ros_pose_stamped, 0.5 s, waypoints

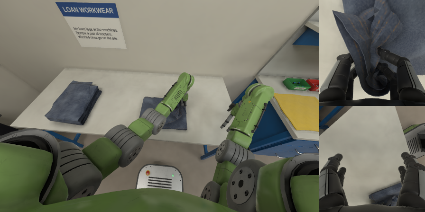R 457 -411 119, 0 0 -100, -86 51 0, 126, tips 19 -74 146, 18 74 146, -18 75 146, -18 -74 146. L 583 -102 58, 0 1 -100, 0 100 1, 6, tips 19 13 145, 18 -9 144, -18 -10 145, -18 11 144. Base. Camera 106 4 730, 56 5 -82, 9 -100 0
right_pose: {position: {x: 0.4571, y: -0.4106, z: 0.1190}, orientation: {x: 0.497, y: -0.868, z: 0.001, w: 0.000}}
right_gripper: {position: 0.1261}
right_thumb: {thumb_x: 0.0185, thumb_y: -0.0740, thumb_z: 0.1464}
right_index: {index_x: 0.0184, index_y: 0.0743, index_z: 0.1463}
right_middle: {middle_x: -0.0184, middle_y: 0.0746, middle_z: 0.1461}
right_ring: {ring_x: -0.0184, ring_y: -0.0741, ring_z: 0.1461}
left_pose: {position: {x: 0.5827, y: -0.1024, z: 0.0576}, orientation: {x: -0.001, y: 1.000, z: 0.007, w: 0.000}}
left_gripper: {position: 0.0059}
left_thumb: {thumb_x: 0.0188, thumb_y: 0.0134, thumb_z: 0.1448}
left_index: {index_x: 0.0184, index_y: -0.0085, index_z: 0.1437}
left_middle: {middle_x: -0.0184, middle_y: -0.0105, middle_z: 0.1446}
left_ring: {ring_x: -0.0184, ring_y: 0.0110, ring_z: 0.1442}
base: {forward: 0.0000, left: 0.0000, turn_left: 0.000}

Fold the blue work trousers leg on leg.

right_pose: {position: {x: 0.4570, y: -0.4111, z: 0.1187}, orientation: {x: 0.497, y: -0.868, z: 0.001, w: 0.001}}
right_thumb: {thumb_x: 0.0185, thumb_y: -0.0734, thumb_z: 0.1464}
right_middle: {middle_x: -0.0184, middle_y: 0.0745, middle_z: 0.1462}
right_ring: {ring_x: -0.0184, ring_y: -0.0741, ring_z: 0.1462}
left_pose: {position: {x: 0.5831, y: -0.1028, z: 0.0589}, orientation: {x: 0.002, y: 0.999, z: -0.044, w: 0.002}}
left_gripper: {position: 0.0353}
left_thumb: {thumb_x: 0.0183, thumb_y: 0.0244, thumb_z: 0.1464}
left_index: {index_x: 0.0184, index_y: -0.0268, index_z: 0.1471}
left_middle: {middle_x: -0.0184, middle_y: -0.0253, middle_z: 0.1466}
left_ring: {ring_x: -0.0184, ring_y: 0.0249, ring_z: 0.1469}
base: {forward: 0.0001, left: 0.0000, turn_left: 0.000}
